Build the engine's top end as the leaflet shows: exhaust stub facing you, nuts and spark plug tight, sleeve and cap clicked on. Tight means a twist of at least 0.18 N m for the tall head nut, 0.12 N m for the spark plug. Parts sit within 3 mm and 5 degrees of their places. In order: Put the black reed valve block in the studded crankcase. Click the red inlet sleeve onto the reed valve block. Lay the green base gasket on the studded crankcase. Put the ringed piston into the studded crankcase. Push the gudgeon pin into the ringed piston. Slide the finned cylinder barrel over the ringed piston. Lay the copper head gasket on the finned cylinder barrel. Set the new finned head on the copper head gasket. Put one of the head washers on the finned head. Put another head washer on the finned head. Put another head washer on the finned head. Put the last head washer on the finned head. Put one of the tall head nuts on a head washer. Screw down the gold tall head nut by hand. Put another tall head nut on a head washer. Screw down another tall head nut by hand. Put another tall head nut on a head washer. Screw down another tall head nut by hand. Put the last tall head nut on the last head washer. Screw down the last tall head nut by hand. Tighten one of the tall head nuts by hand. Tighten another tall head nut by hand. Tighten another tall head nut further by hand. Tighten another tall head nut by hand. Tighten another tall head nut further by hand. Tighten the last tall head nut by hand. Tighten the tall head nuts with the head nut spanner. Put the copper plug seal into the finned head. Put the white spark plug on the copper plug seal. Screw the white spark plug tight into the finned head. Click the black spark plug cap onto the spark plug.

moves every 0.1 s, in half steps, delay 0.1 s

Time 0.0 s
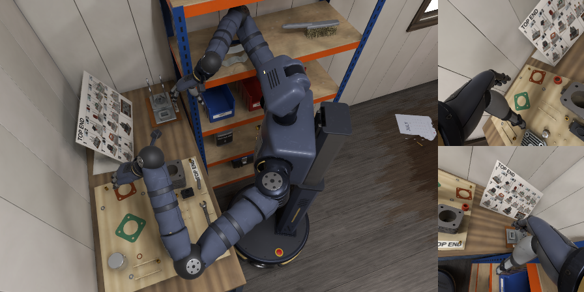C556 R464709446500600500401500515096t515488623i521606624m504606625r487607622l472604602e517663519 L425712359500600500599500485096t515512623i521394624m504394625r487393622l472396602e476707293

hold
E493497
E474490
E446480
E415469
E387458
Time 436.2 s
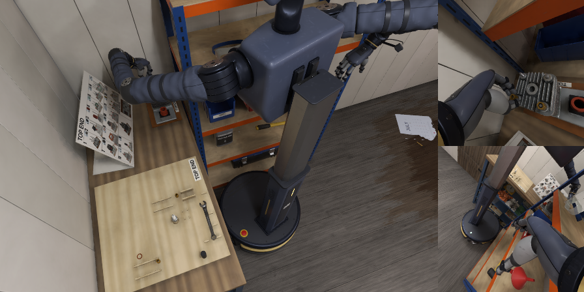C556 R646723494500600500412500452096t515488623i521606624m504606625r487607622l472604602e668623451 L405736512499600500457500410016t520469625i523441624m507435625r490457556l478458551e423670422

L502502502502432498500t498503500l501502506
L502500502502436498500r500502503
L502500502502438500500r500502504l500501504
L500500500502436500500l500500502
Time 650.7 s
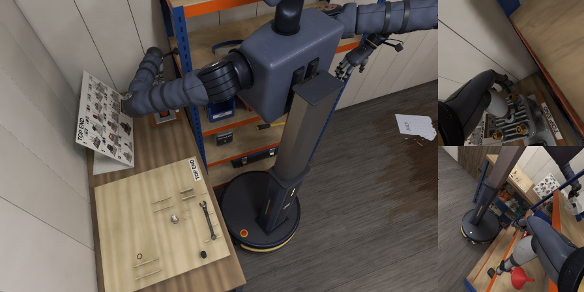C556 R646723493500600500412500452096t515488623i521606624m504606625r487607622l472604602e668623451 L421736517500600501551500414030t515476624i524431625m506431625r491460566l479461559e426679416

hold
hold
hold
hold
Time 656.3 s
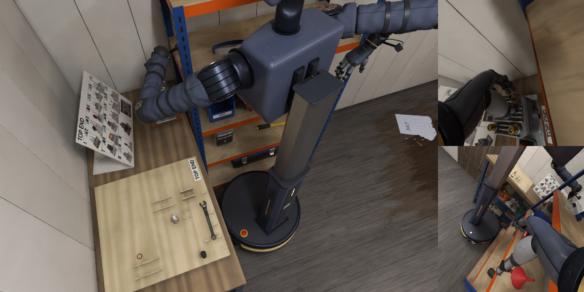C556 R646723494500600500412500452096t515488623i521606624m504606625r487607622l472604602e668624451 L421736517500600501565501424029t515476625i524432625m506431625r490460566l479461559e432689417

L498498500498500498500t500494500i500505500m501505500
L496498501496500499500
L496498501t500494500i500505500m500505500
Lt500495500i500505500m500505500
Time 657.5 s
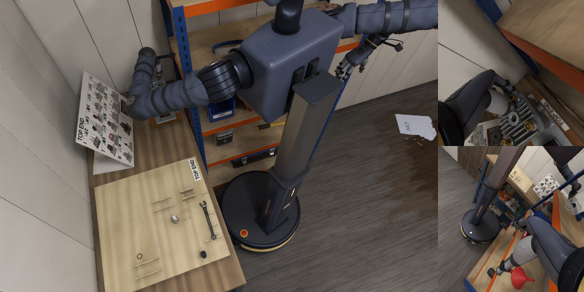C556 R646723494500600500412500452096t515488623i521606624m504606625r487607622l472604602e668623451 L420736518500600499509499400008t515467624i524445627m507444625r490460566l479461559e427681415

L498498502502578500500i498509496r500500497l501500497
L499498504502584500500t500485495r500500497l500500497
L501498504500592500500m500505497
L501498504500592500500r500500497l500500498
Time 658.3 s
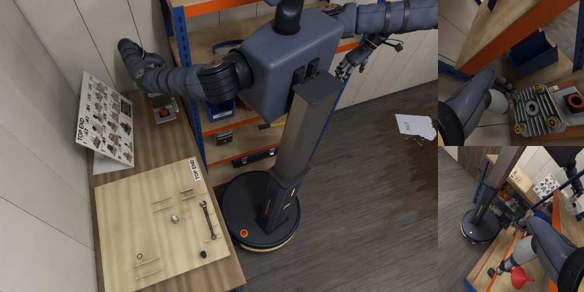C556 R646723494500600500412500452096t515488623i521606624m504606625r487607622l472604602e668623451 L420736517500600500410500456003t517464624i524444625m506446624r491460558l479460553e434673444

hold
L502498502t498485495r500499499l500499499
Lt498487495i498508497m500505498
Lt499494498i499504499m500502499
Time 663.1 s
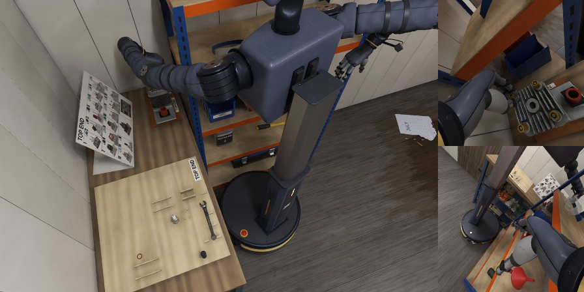C556 R645723494500600500412500452096t515488623i521606624m504606625r487607622l472604602e668623451 L420737517499600500407500463002t515463624i524446626m506446625r490458557l479459551e437674447

Lt501487496i497509497m500505498r500499499
Lt501485495i497509496m500505497
Lt501484494i497510496m500506497
hold
hold
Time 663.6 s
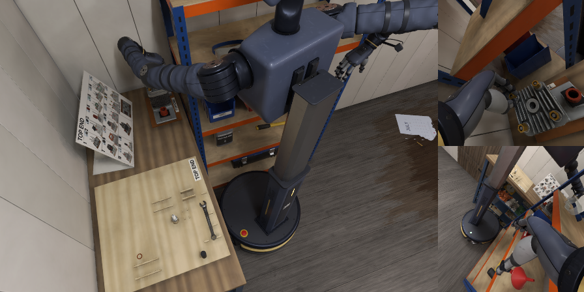C556 R646723494500600500412500452096t515488623i521606624m504606625r487607622l472604602e668623451 L420737517499600500407499463003t515464624i524446626m506446625r490457556l478458551e437674447

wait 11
Li496511495m500505497
hold
hold
hold
hold
hold
hold
Le494488499
Lt501485495m500504498e489482498
Le489482498
Le489482498
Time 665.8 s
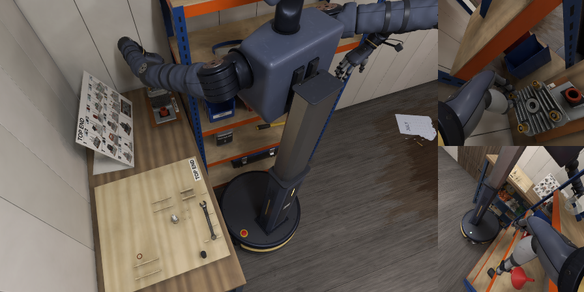C556 R646723494500600500412500452096t515488623i521606624m504606625r487607622l472604602e668623451 L420737517499600500407499463003t515464624i524446626m506446625r490457556l478458551e435672447

Lm500505498e490482500
Le492482502
Le493482504
hold
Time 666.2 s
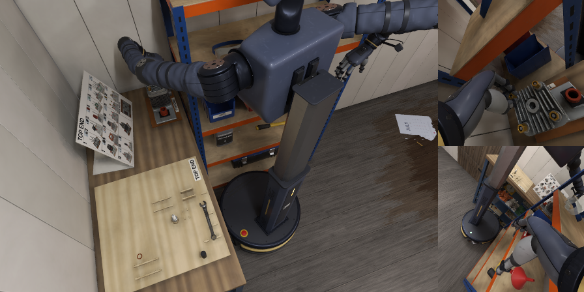C556 R646723494500600500412500452096t515488623i521606624m504606625r487607622l472604602e668623451 L420737517499600500407499463003t515464624i523446626m506446625r490457556l478458551e434668446

hold
Li498511496
Lt500493498i499505498m500502499
L502498502500496500500t500501500i499500500m500499500
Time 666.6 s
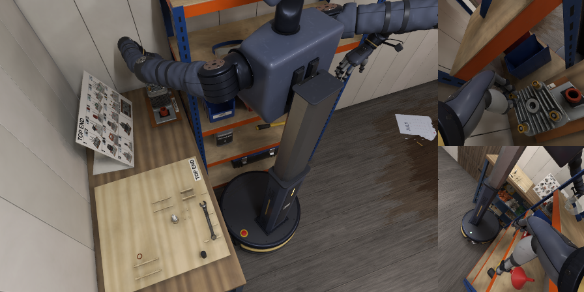C556 R646723494500600500412500452096t515488623i521606624m504606625r487607622l472604602e668623451 L420737517499600500407499463003t515464624i524446626m506446625r490457556l478458551e433667447

Lt500502500i499498500m500498500
L500500500500494500500t500502500i499497500m500497500
L498502500500468500500t500502500i500496500m500496500
L498502500500436500500t500507499i500489499m500490500r500502502l500501502e453498412
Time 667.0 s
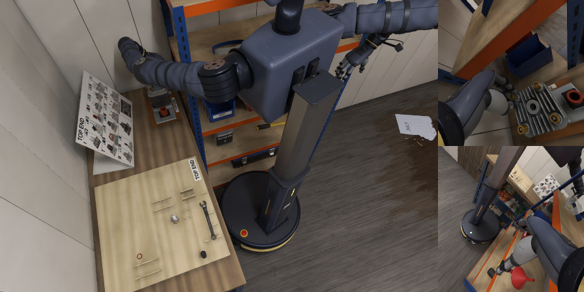C556 R646723494500600500412500452096t515488623i521606624m504606625r487607622l472604602e668623451 L421736518499600500410499457010t515468625i523443626m506443625r490457556l478458551e432667445

L499500496502420500500t500511499i500487499m500489500r500501503l500501503
L499498496502416500500t500507500i500491500r500502507l501502506
L499500496502418502500t500502500i500497500l500501504e468472431
L502500500502428502500
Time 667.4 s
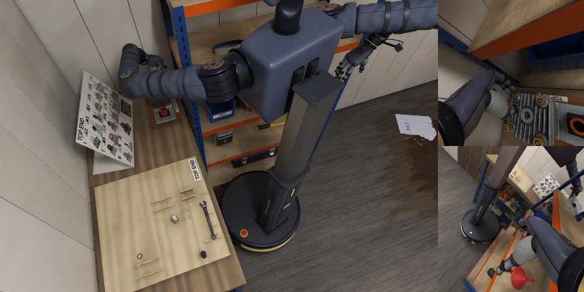C556 R645723493500600500412500452096t515488623i521606624m504606625r487607622l472604602e668623451 L420736517499600499448499414031t515477624i523430625m506432625r490459561l479460555e423666427

L502500502502438500500r500500502l500500502
L502500502502444500500r500500502
L500500500500444500500r500500502e494490485
L502500498500444498500r500500502l500500502e501518485
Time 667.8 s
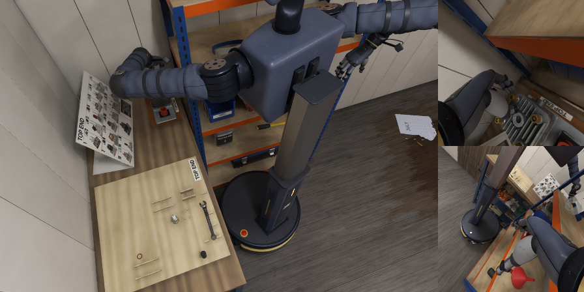C556 R646723494500600500412500452096t515488623i521606624m504606625r487607622l472604602e668623451 L421736517498600500492500400029t515476624i523431625m506432625r490460564l478460558e419659420

L500500498502442500500e507540484
L498500500502438502500l501500501e514556489
L498500502500422500500e523566503
L498500502500416500500
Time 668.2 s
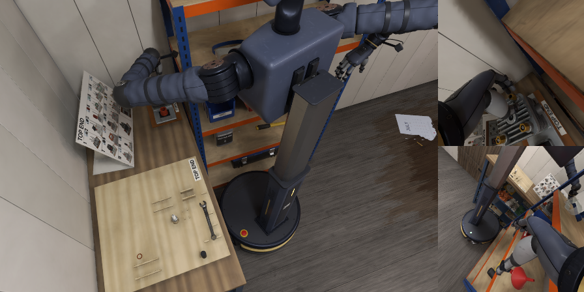C556 R646723493500600500412500452096t515488623i521606624m504606625r487607622l472604602e668623451 L421737517499600500537500407029t515476624i523431625m506432625r490460566l479460559e421666417

L498500502500446502500
L500500500500480502500l500501500
L500500498
hold
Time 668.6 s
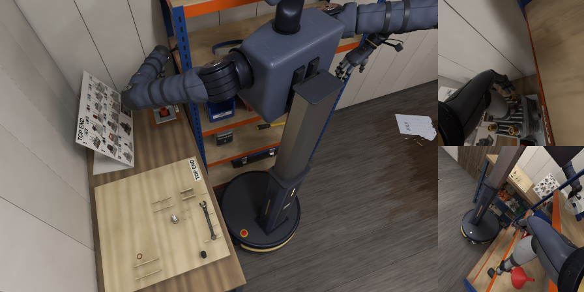C556 R646723494500600500412500452096t515488623i521606624m504606625r487607622l472604602e668623451 L421736517499600500565501424029t515476624i523431625m506432625r490460566l479461559e424674419

hold
hold
L500500502
hold
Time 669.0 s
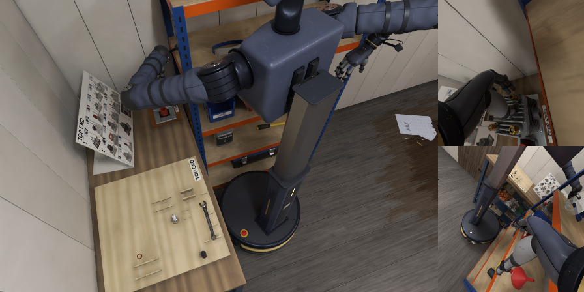C556 R646723494500600500412500452096t515488623i521606624m504606625r487607622l472604602e668623451 L420736517499600500565501424029t515476624i523431625m506432625r490460566l479461559e424674419

hold
hold
L498498498t500496500i500504500m501504500
L496498499500500498500
Li500504500m500504500
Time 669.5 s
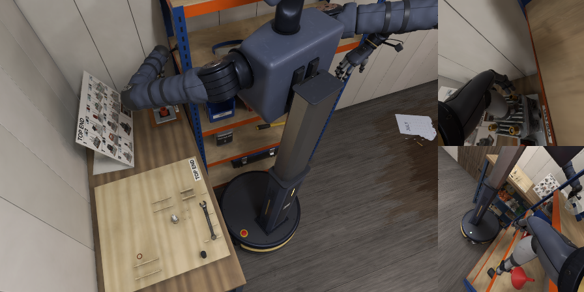C556 R646723494500600500412500452096t515488623i521606624m504606625r487607622l472604602e668623451 L420736517499600500565500424027t515475624i523432625m506433625r490460566l479461559e424673420

Lt500497500i500504500m500504500
Li500504500m500504500
L500500500500506500500t500497500i500504500m500504500
L500502500500540500500t500497500i500504500m500505500
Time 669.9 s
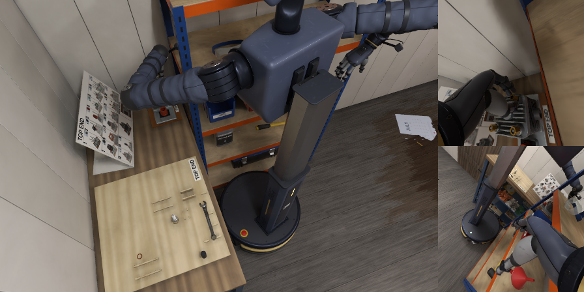C556 R646723494500600500412500452096t515488623i521606624m504606625r487607622l472604602e668623451 L420736517500600500565500424018t515471624i523438625m506438625r490460566l479461559e424673419

L500502500500576500500t500497500i500504500m500505500e482468477
L500500498500582500500t500499500i500504500m500505500
L498498500502570500500t500502500i500504500m500505500
L498498500500564498500i500505500m500505500
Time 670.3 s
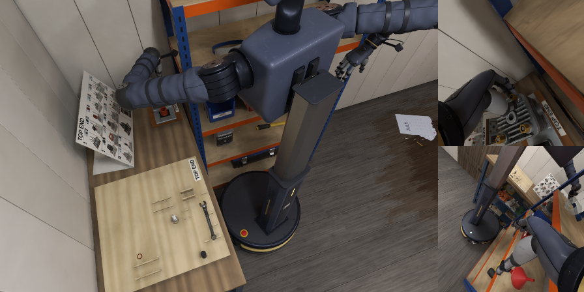C556 R646723494500600500412500452096t515488623i521606624m504606625r487607622l472604602e668623451 L420736517499600499527499404010t515468624i524442625m506444625r490460566l479461559e421668416

L498498500500564498500t500496499i500502499m500501499
L500500500500564500500t501489497i499505497m499503497r500500498l500499498
L502500500500564500500t502483495i498508496m499505496r500500497l501500497
L502498500502568500500r500500497l501500497
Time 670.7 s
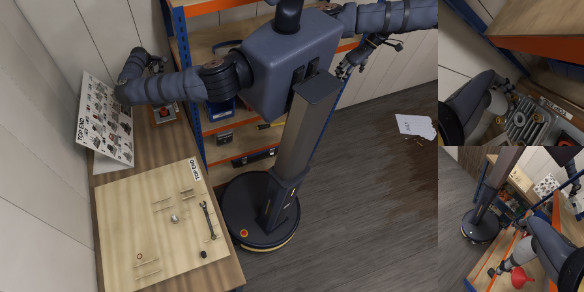C556 R646723494500600500412500452096t515488623i521606624m504606625r487607622l472604602e668623451 L420736518499600499479499402007t515467623i524443625m506448624r490460565l479461559e421667419

L500498502502578498500t501486496r500500497l501499497
L500500502500584498500i498509497r500500497l500500498
L503500503500582500500t500487496m500504498r500500497l500500498
L502500502500578502500i498510497r500500497l500500498
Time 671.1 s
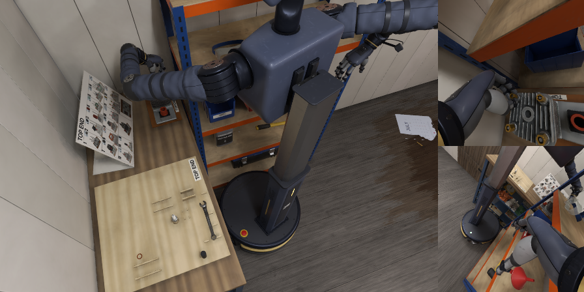C556 R645723493500600500412500452096t515488623i521606624m504606625r487607622l472604602e668623451 L420736517500600500430500428003t516464623i524443625m506449623r490460561l479460555e426670431

L502498502498560500500
L502498502498530500500r500499498l500499498
hold
hold
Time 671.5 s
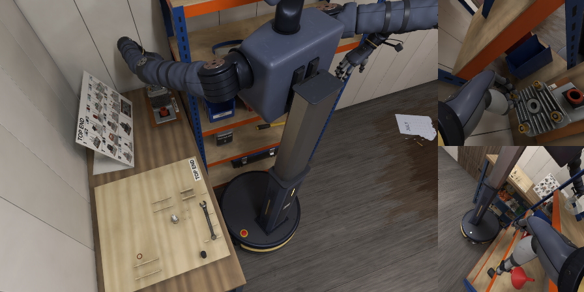C556 R646723494500600500412500452096t515488623i521606624m504606625r487607622l472604602e668623451 L420736518500600500407501463003t516465624i525444625m506450623r490460558l479460553e434668447

L502500500498498500500t500489496i498506497m500503499r500499499
L502500500498496500500t500496499i499502499m500501500r499500500
Lt500501500i500499500m500499500r500500501
L500500500500494502500t500502500i500498500m500498500
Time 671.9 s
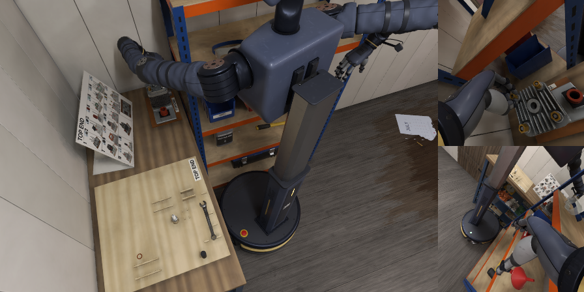C556 R645723494500600500412500452096t515488623i521606624m504606625r487607622l472604602e668623451 L420736518500600500408500462004t516466624i524444625m506450623r490459557l479459552e434668447

L500500500500466502500t500503500i500497500m500496500
L500500498500436500500t500503500i500496500m500495500e452512408
L497500497502420498500t500509500i500489500m500486501r500500502l500500503
L497500497502412500500t499507500m500487502r500500504l500501503
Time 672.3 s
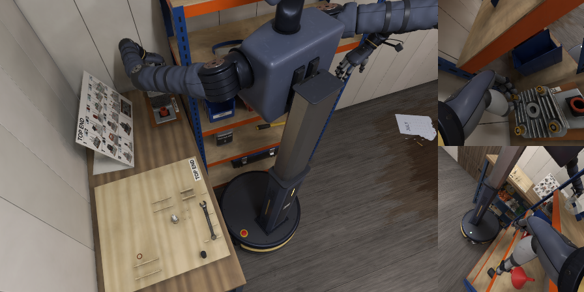C556 R646723494500600500412500452096t515488623i521606624m504606625r487607622l472604602e668623451 L421736518499600499420499441011t516469624i524441625m506446623r491459558l479459552e429670436

L500500498502412500500t499503500i499494500m500490502r500501503e468488421
L502498500502422500500l501502503
L504500501500430498500r499500502e489494460
L504500501500432498500r500500502l501501502e501518469
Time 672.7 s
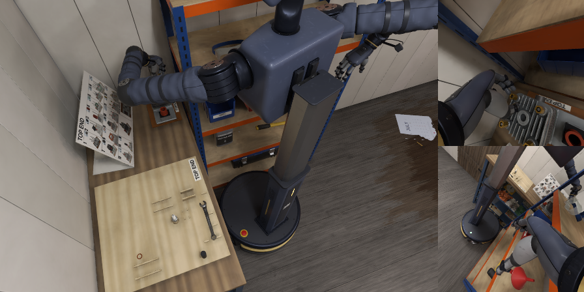C556 R646723493500600500412500452096t515488623i521606624m504606625r487607622l472604602e668623451 L420736517500600499470499405028t515475624i524431625m506432625r491460562l479461555e422668420

L500502500500430500500r500500502l500500502e511540475
L498500500502430500500r500500502e521556483
L500500500500422500500m500499500r500500502e532568495
L500500500500408500500l500499501
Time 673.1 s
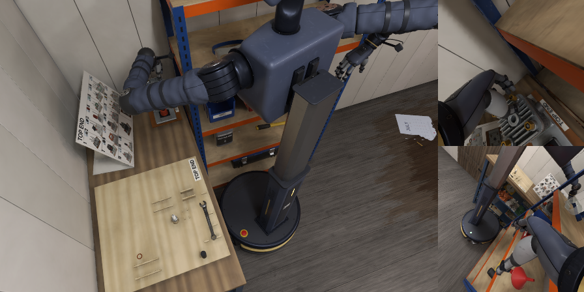C556 R646723494500600500412500452096t515488623i521606624m504606625r487607622l472604602e668624451 L421736518501600500520500402028t515475624i524431625m506432625r490460564l479462558e424676415

L498500500500422502500
L498498502500462502500
L498502500498490500500
hold
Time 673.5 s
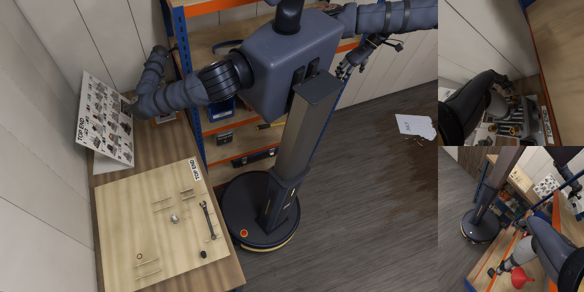C556 R646723494500600500412500452096t515488623i521606624m504606625r487607622l472604602e668623451 L420736518501600501564500423029t515475624i524431625m506431625r490460566l479461559e429684417

L500500498
L500500498t500496500i500504500m500505500
L499502496498500502500
Lt500496500i500505500m500505500
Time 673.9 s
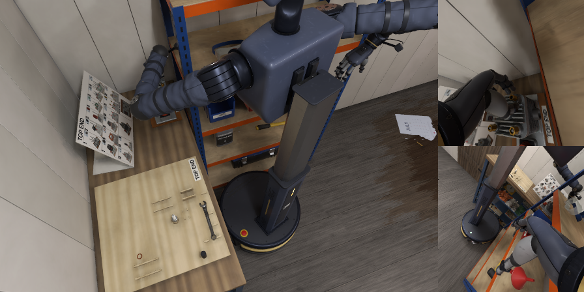C556 R646723494500600500412500452096t515488623i521606624m504606625r487607622l472604602e668623451 L420736517501600500565500424027t515474624i524432625m506432625r490460566l479461559e429684418

L500502498t500496500i500505500m500505500
Li500505500m500505500
Lt500497500i500505500m500505500
L500500500498522500500t500496500i500505500m500505500
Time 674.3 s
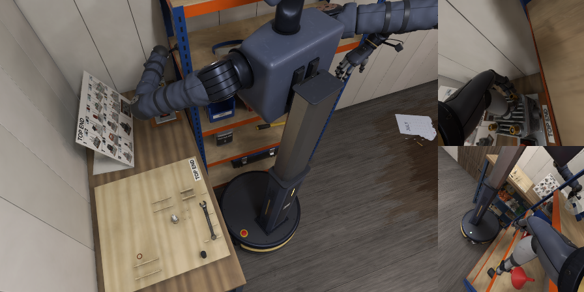C556 R646723494500600500412500452096t515488623i521606624m504606625r487607622l472604602e668623451 L420737517500600500565500424015t515469624i524439625m506439625r490460566l479461559e429684417

L500500500498560500500t500496500i500505500m500505500
L500500500500584500500t500501500i500505500m500505500e475462479
L498500500502584498500t500498499i500502499m500501499
L498498500502576498500t501491498i499505498m500503498r500500499l500500499
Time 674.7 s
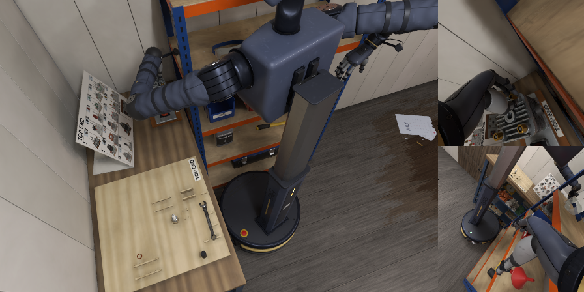C556 R646723494500600500412500452096t515488623i521606624m504606625r487607622l472604602e668623451 L420737517499600499533499406008t515467625i524443626m506445626r490460566l479461559e426680415

L500498500502574500500t501485495i498507496m500505496r500500497l500500497
L500498500500576500500t501484495i498509497m500507497l501500497
L498498502500576500500t500485495i498509497m500507497r500500497
L500498502500582500500r500500497l501499498
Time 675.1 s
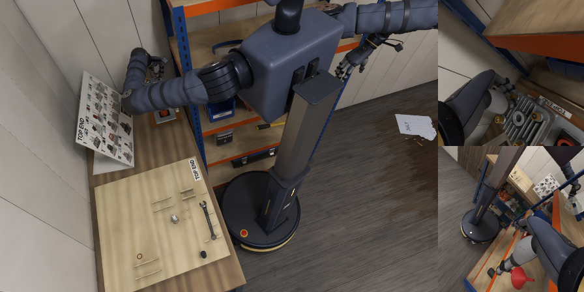C556 R646723494500600500412500452096t515488623i521606624m504606625r487607622l472604602e668623451 L420737517499600499477499403004t516464624i524444625m506446624r490460563l479461557e425676418

L500498502500588498500l500500498
L500498502500590498500r500500497l500500498
L502498502500586500500l500500498
L502498500500570500500r500499497l500499498
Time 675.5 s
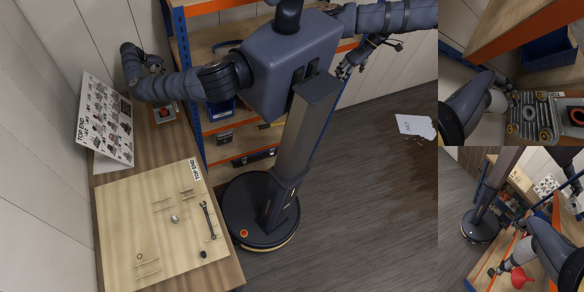C556 R646723494500600500412500452096t515488623i521606624m504606625r487607622l472604602e668623451 L420737517499600500423499436003t516464624i524444625m506447625r491460560l479461554e429675434

L502498500500538500500
hold
Lm499505497r499499499l500499499
hold
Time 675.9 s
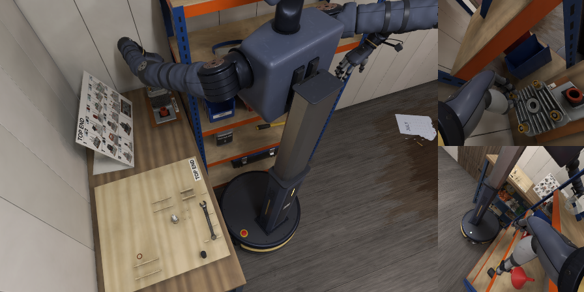C556 R646723494500600500412500452096t515488623i521606624m504606625r487607622l472604602e668623451 L420737517500600501407500463003t516464624i524444625m506447625r491459557l479460552e435671446

hold
L502498500500498500500t500491497i499505498m500503498
L502498500500496500500t500499500i500501500m500501500
Lt500501500i500498500m500499500
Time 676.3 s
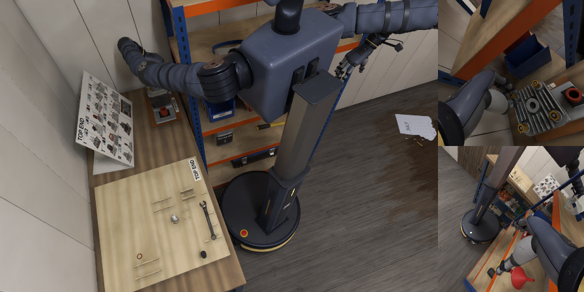C556 R646723494500600500412500452096t515488623i521606624m504606625r487607622l472604602e668623451 L420737517500600500407500463003t516464624i524445625m505447624r490459557l478459552e435671446

L500498500500494500500t500502500i500497500m500497500
L500500500500466500500t500503500i500496500m500496500
L500500500500436500500t500506500i500493500m500491500r500501502l500501501e459522411
L499500496500420500500t500511500i499489500m501488501r501502503l500500503
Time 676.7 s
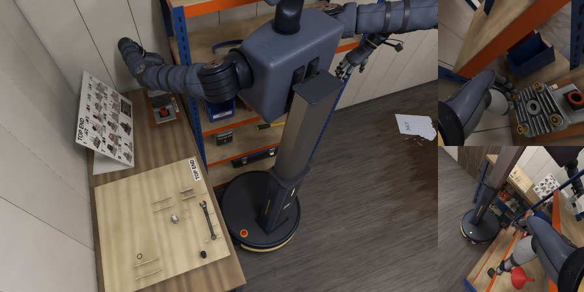C556 R646723494500600500412500452096t515488623i521606624m504606625r487607622l472604602e668623451 L421737518499600500412500452010t516468624i525441625m505444625r490459557l478459552e433673441

L499500496502412500500t500507500i499492500r500501506l500501504
L500500498502410500500t499503500l500501502
L502498500502414500500m500498500l501502503
L502500502502418500500r500500502l501501504e496514454
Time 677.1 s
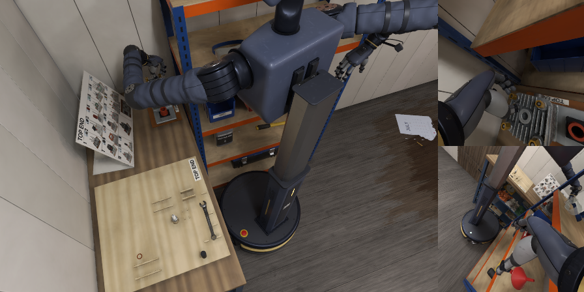C556 R645723493500600500412500452096t515488623i521606624m504606625r487607622l472604602e668623451 L420737517499600499457499410029t515476624i524432625m506432625r490460562l478460555e426676421

L503500503502420498500r500500502e517546467
L502500502502418500500r500500502e537570481
L500500498500412500500r500500502l500500501
L498500498500404500500e539550516
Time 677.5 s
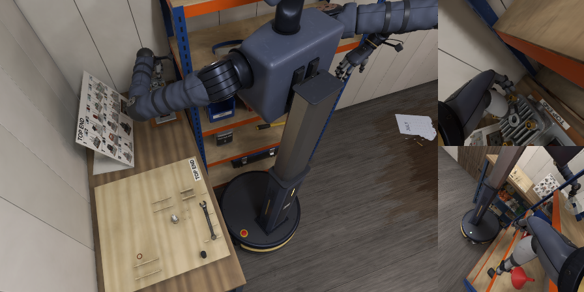C556 R646723494500600500412500452096t515488623i521606624m504606625r487607622l472604602e668623451 L421736517500600500517500401029t515476624i524431626m506431625r490460565l479461559e429684414

L498498500500418500500
L500502502500456500500
hold
hold
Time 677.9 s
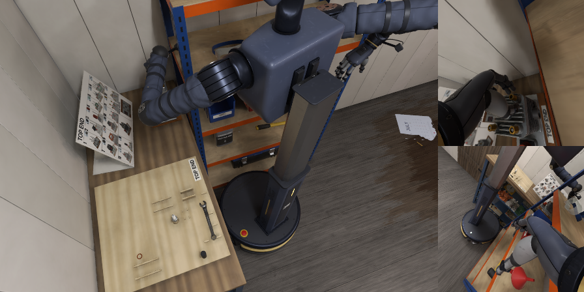C556 R646723494500600500412500452096t515488623i521606624m504606625r487607622l472604602e668623451 L421736517501600501564500423029t515476624i524431626m506431625r490460566l479461560e435692417

L498500498
hold
Lt500496500i500504500m500504500
L500500500t500494500i500505500m500505500
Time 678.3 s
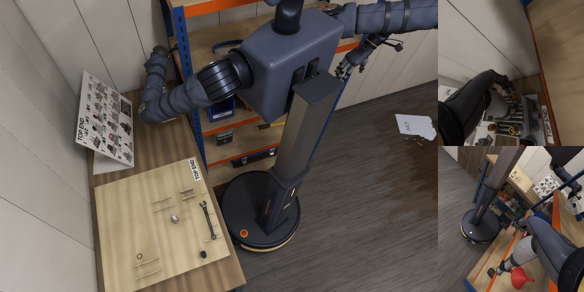C556 R646723494500600500412500452096t515488623i521606624m504606625r487607622l472604602e668623451 L420736517501600501565500424029t515476624i524431626m506431625r490460566l479461560e435692417

L498500498498500502500i500506500m500505500
Lt500495500i500506500m500505500
Lt500496500i500506500m500505500
Lt500495500i500506500m500505500
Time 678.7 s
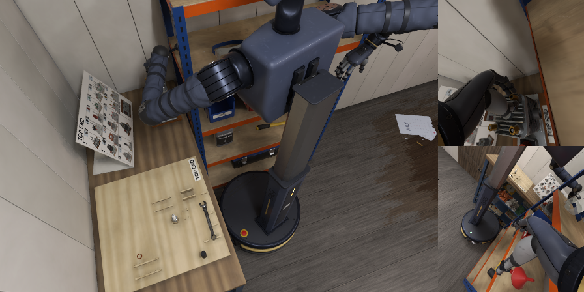C556 R646723494500600500412500452096t515488623i521606624m504606625r487607622l472604602e668623451 L420736517500600500565500424017t515470624i524438626m506437625r490460566l479461560e435692417

L500498500500504500500t500495500i500506500m500505500
L500500500500538500500t500500499i500506500m500505500
L498500500500578500500t500501499i500501499m500505499
L498500500500590498500t500494499i499503499m500501499
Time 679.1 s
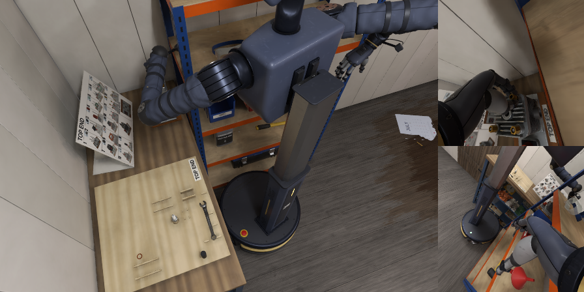C556 R646723494500600500412500452096t515488623i521606624m504606625r487607622l472604602e668623451 L420736517499600500556500417008t515467625i524444626m506443626r490460566l479461560e434691416

L498500500500586498500t501486497i499506498m500502498r500499498l500500498e471458498
L500500500500582500500t502481495i498510497m500505497r500500497l501500497
L500500500502582500500t502482494i497512496m500506497r500500497
L500500502502582498500t501483494i497512495m499507497r500500497l501499497
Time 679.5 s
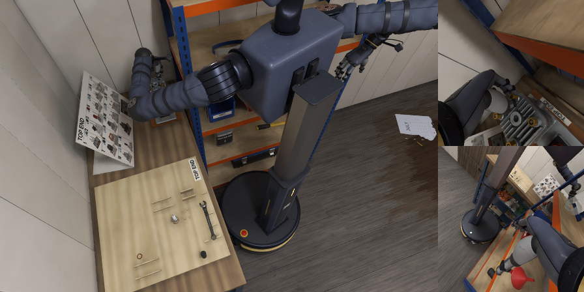C556 R646723493500600500412500452096t515488623i521606624m504606625r487607622l472604602e668624451 L420737517499600499495499400004t516464624i525444626m506446624r490460564l479461558e428683415

L501500504500588498500r500500497
L500500502500592500500t500484494i497512495r500500497l500500498
L500498502502590500500t500483494r500500497l500500498
L501500504500582500500
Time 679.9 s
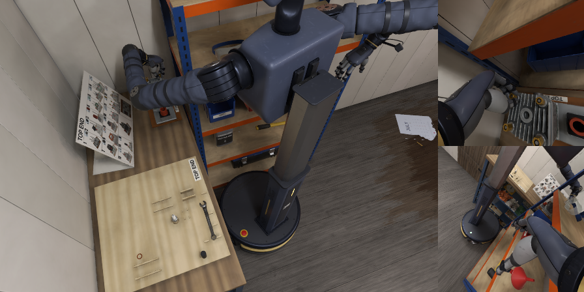C556 R646723493500600500412500452096t515488623i521606624m504606625r487607622l472604602e668624451 L420737517499600500436500424002t516463624i525446626m505447624r490460561l479460555e430680428

L503498503498570500500r500499497l500499498
L502498502498540500500
L502498502500514500500
Lt499483494m501504498r500499499l500499499
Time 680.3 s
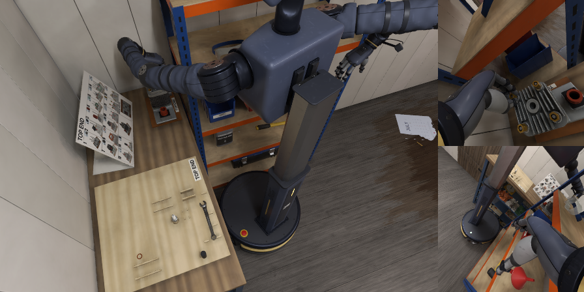C556 R646723494500600500412500452096t515488623i521606624m504606625r487607622l472604602e668624451 L420737517500600500407500462002t516464624i525446626m505447624r490459558l479460552e436673446

hold
Lt499485494i497510496r499499499l500499499
Lt499490497i498507498m500503499r500499499
L502498502498498500500t500498500i499502500m500501500r500501500
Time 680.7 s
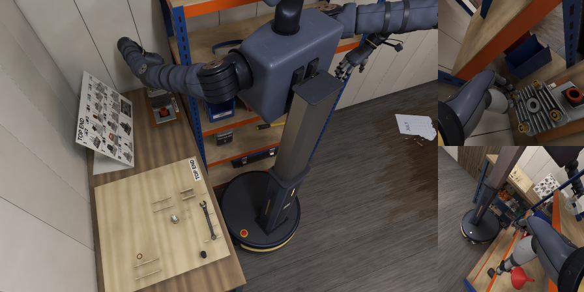C556 R645723494500600500412500452096t515488623i521606624m504606625r487607622l472604602e668624451 L420737517500600501407500463003t516464624i525445626m506447624r490458557l478458551e436673447

L502498500498496500500t500501500i500499500m500499500r500501501l500501501
Lt500502500i500497500m500497500
L500502500500490500500t500502499i500496499m500496499
L500502500500460500500t500504499i500493499m500494500r500500501
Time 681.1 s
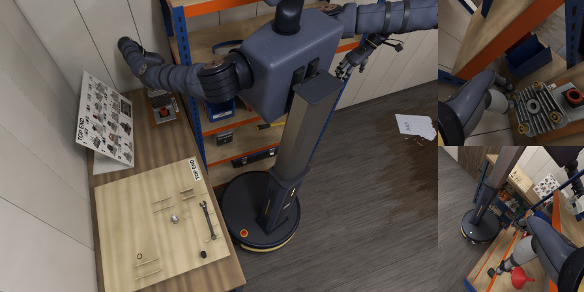C556 R646723494500600500412500452096t515488623i521606624m504606625r487607622l472604602e668624451 L420736517500600500408500462007t516467625i525444626m506445624r490459557l478459552e436673446

L500500498500432500500t499511499i499488499m500488500r500500502l501501504e464534406
L497500497502416500500i499490500m500489501r500501506
L499500496502408498500t499504500l500501502
L500500498502406498500r500501503l500500502
